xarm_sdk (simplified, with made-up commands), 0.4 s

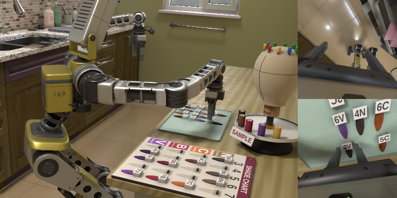R 546 -236 39, 0 0 -100, 66 75 0, 39. L 405 343 180, 0 0 -100, 0 -100 0, 110. Base. Camera -238 -1503 568, 35 89 -31, 94 -35 5
right.set_servo_cartesian([546.0, -236.4, 39.0, -179.8, 0.0, 138.9])
right.set_gripper_position(303)
left.set_servo_cartesian([405.3, 343.0, 179.9, -180.0, 0.0, 0.0])
left.set_gripper_position(850)
base.move(0.0, 0.0, 0.0)

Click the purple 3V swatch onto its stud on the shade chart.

right.set_servo_cartesian([545.8, -236.6, 29.7, -180.6, 0.1, 138.8])
left.set_servo_cartesian([405.3, 343.1, 179.9, -180.0, 0.0, 0.0])
